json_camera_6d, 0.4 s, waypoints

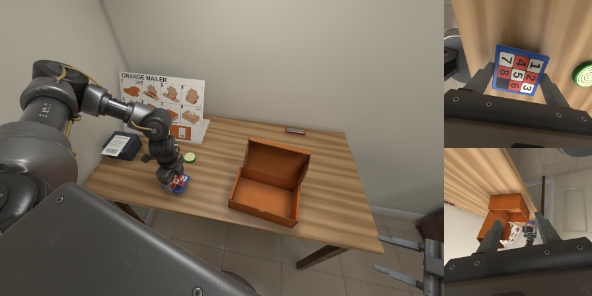R 396 261 452, -55 8 83, -43 83 -36, 60. L -187 131 741, 0 65 76, 36 -71 61, 83. Base. Head 27 49. Camera 689, 0 -65 -76
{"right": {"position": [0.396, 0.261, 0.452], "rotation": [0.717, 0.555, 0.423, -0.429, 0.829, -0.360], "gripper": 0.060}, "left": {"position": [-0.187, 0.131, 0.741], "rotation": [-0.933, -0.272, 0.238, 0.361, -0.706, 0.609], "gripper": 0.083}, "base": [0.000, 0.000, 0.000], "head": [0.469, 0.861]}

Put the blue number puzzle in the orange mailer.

{"right": {"position": [0.396, 0.261, 0.452], "rotation": [0.715, 0.556, 0.424, -0.428, 0.828, -0.363], "gripper": 0.060}, "left": {"position": [-0.187, 0.101, 0.706], "rotation": [-0.929, -0.279, 0.242, 0.369, -0.702, 0.609], "gripper": 0.072}, "base": [0.000, 0.000, 0.000], "head": [0.469, 0.861]}
